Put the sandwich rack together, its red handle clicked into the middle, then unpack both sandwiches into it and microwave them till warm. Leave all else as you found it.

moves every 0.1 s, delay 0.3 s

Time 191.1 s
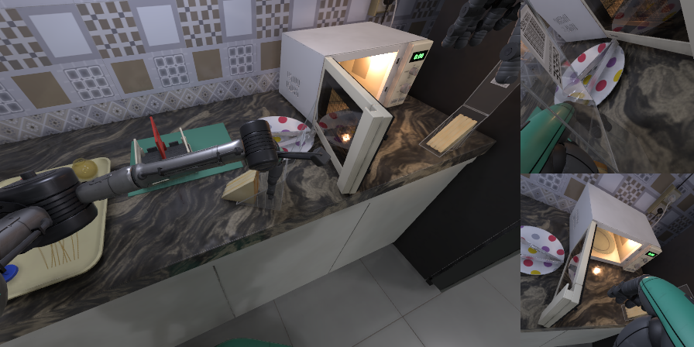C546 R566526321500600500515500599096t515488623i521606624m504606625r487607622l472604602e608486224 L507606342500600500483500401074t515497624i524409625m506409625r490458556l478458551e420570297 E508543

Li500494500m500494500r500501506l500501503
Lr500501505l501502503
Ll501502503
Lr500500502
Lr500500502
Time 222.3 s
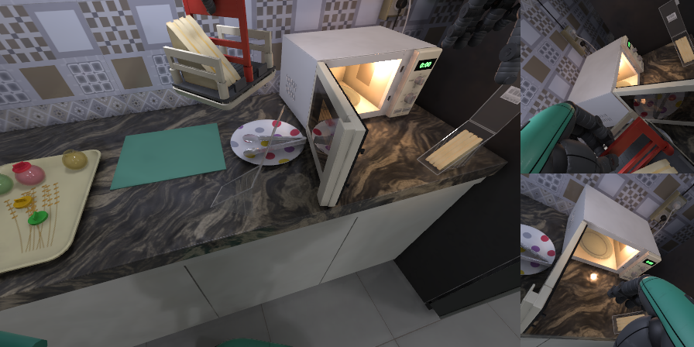C546 R566526321500600500515500599096t515488623i521606624m504606625r487607622l472604602e608486224 L480518357510599509429513431000t515456623i522440625m504444625r488446621l472443609e410532301 E508543

L491498499500502500500 B505483509
L492498498 B506483509
L492498498500502500500 B506483509
L491499499500502500500 B505483509
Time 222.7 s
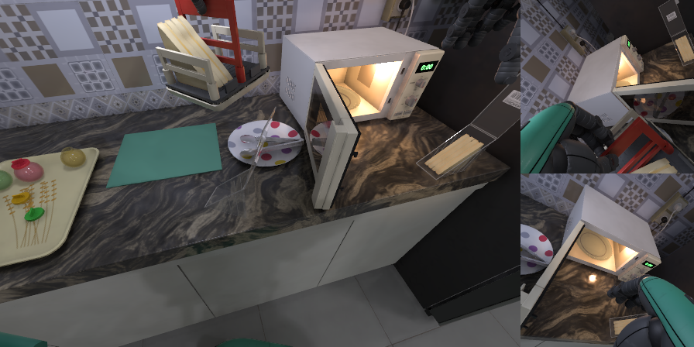C546 R566526321500600500515500599096t515488623i521606624m504606625r487607622l472604602e608486224 L476518356510599509427513433000t515456623i522440625m504444625r488446621l472443609e408533299 E508543

L490499499500502500500t500471484i498516494r500504498 B505483509
L491498498500502500500 B505483510
L491498498500502500500 B505483510
L491499499 B506483509
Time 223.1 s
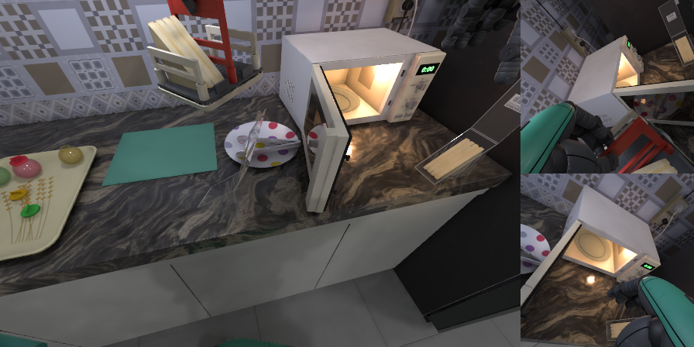C546 R566526321500600500515500599096t515488623i521606624m504606625r487607622l472604602e608486224 L472518356510599508425513435000t516456623i522441625m504444625r488446622l472443609e406534298 E508543

L492498499500502500500 B506483509
L492498499e494497496 B505483509
L492498499501502500500 B505484509
L491498498501502500500 B506484509
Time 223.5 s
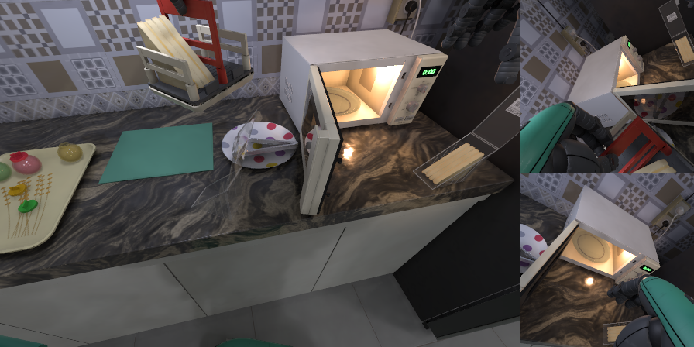C545 R566526321500600500515500599096t515488623i521606624m504606625r487607622l472604602e608486225 L468518356510599508424513437000t515456623i521440625m504444625r487447621l472443609e404534297 E508543

L490497498500502500500 B506483509
L491499499 B505483509
L493499499500502500500 B505484509
L492498499 B505484509
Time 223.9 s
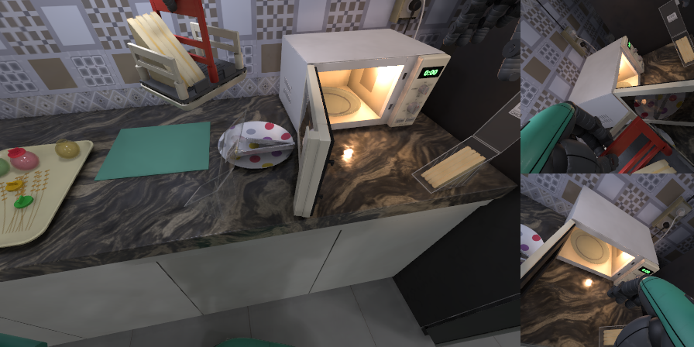C546 R566525321500600500515500599096t515488623i521606624m504606625r487607622l472604602e608485224 L465517355511599509422514439000t515456623i521440625m504444625r487447621l472443609e402533295 E508543

L491498499500502500500 B505484509
L491499499 B505484509
L492499499500502500500 B505485509
L493499500 B505485508
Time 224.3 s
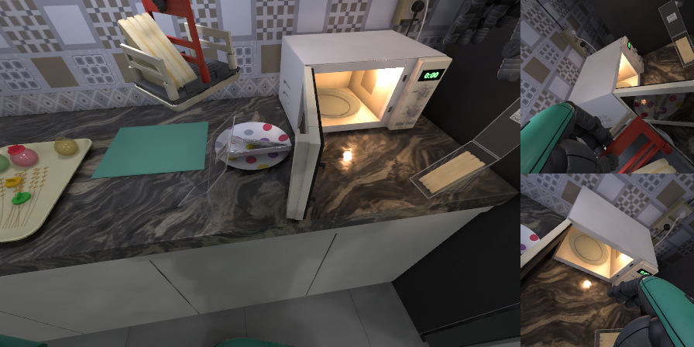C546 R566525321500600500515500599096t515488623i521606624m504606625r487607622l472604602e608485225 L461517355511599508420514441000t515456623i520440625m504444625r487447621l472443609e401534294 E508543

L492498500500502500500 B505485508
L492498499 B504485508
L493498499500501500500 B504486508
L493498498501502501500 B504486507
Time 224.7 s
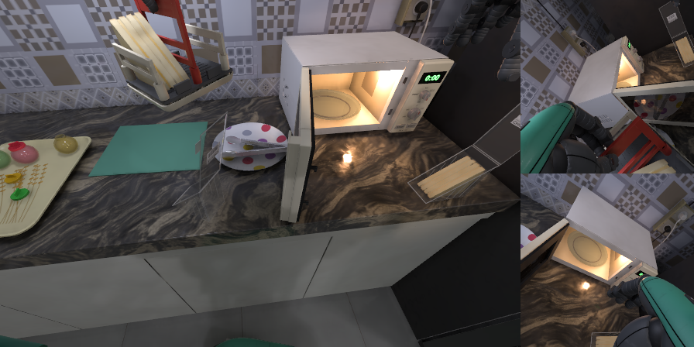C546 R566525321500600500515500599096t515488623i521606624m504606625r487607622l472604602e608485224 L458517355511599507419514443000t515456623i520440625m504444625r487447621l472443609e399534293 E508543

L493498499 B505487507
L493499500500501500500 B504487507
L493499501 B504487507
L494498500500502500500 B504488507
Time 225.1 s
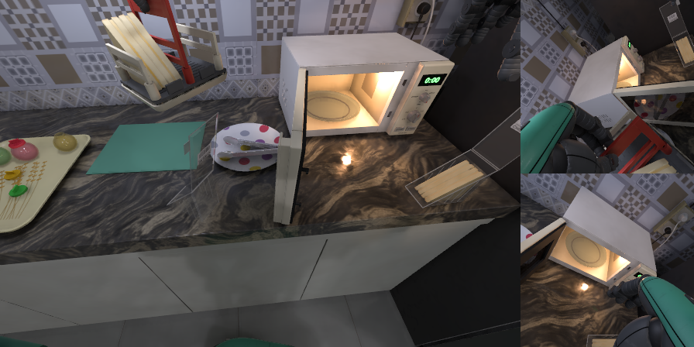C546 R566525321500600500515500599096t515488623i521606624m504606625r487607622l472604602e608485224 L454517355511599507417513445000t515456623i520440625m504444625r487447621l472443609e398534293 E508543

L495497498 B504489507
L494498499500501500500 B503489506
L493499500500501500500 B503489506
L495499500 B503490505
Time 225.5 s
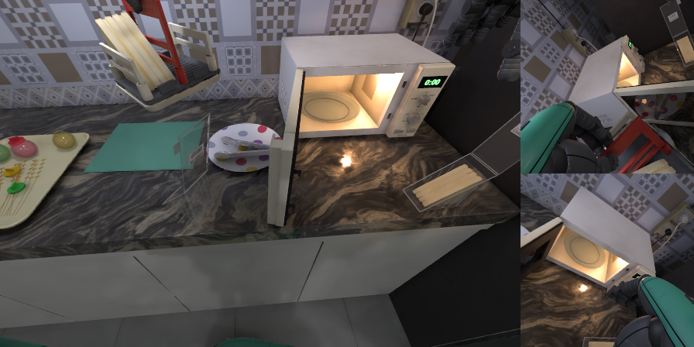C546 R566525321500600500515500599096t515488623i521606624m504606625r487607622l472604602e607485224 L452517355511599507416513447000t515456623i520440625m504444625r487447621l472443609e398534292 E508543

L495499500500501500500 B503490505
L495498499500501500500 B503491505
L496498499500501500500 B503491505
L496498500 B503492504
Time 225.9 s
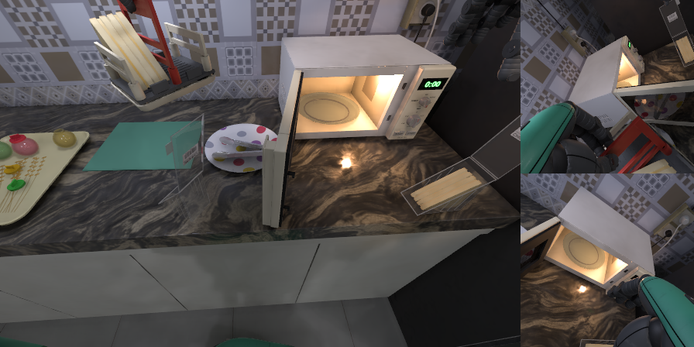C546 R566525321500600500515500599096t515488623i521606624m504606625r487607622l472604602e608485224 L449517355511599507415513448000t515456623i520440625m504444625r487447621l472443609e397534292 E508543

L496499500500501500500 B502493504
L496498499 B502493504
L496498499 B502493504
L497498499 B502494503
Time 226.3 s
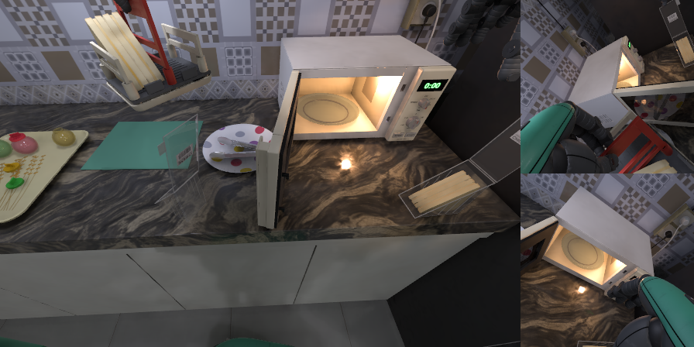C546 R566525321500600500515500599096t515488623i521606624m504606625r487607622l472604602e608485224 L447517355512599506415513449000t515456623i520440625m504444625r487447621l472443609e397534291 E508543

L498499500500501500500 B502496502
L498499500 B502496502
L498498500 B501496502
L498498499 B501497502
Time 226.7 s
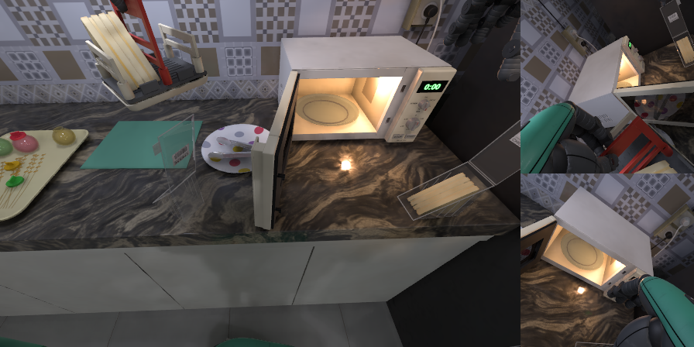C546 R566525321500600500515500599096t515488623i521606624m504606625r487607622l472604602e607485224 L446517355512599506414513450000t515456623i520440625m504444625r487447621l472443609e397534291 E508543

B501498502
L499498499 B500498501
hold
L500498499501501500500
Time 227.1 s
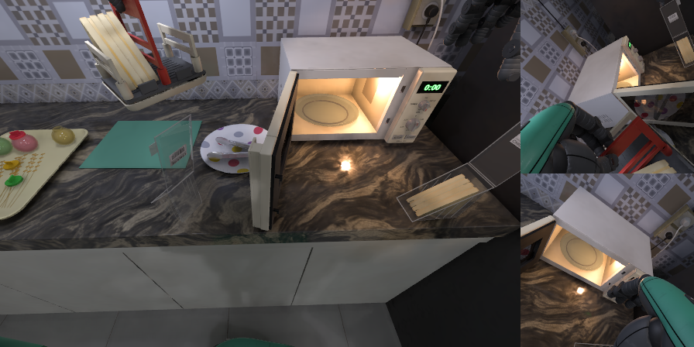C546 R566526321500600500515500599096t515488623i521606624m504606625r487607622l472604602e608485224 L445517355512599506414513451000t515456623i520440625m504444625r487447621l472443609e397534291 E508543

hold
hold
hold
R500498499
